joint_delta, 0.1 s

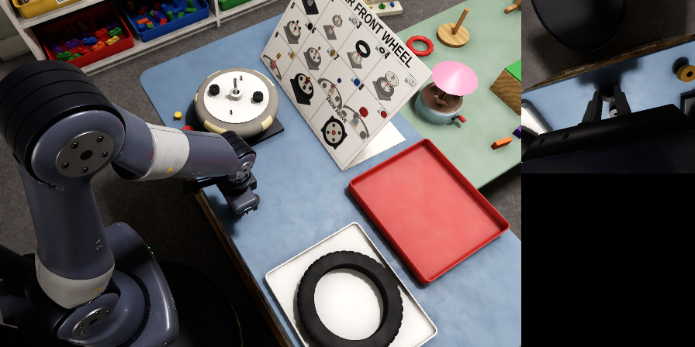R joints -11 27 113 1 41 11, 384 65 25, -1 0 -100, 0 100 0, 24. Torso joints 412. Base. Camera 249 -266 843, 24 41 -88, 86 -51 0

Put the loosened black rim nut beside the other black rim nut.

R500507504501488501515 B500500500
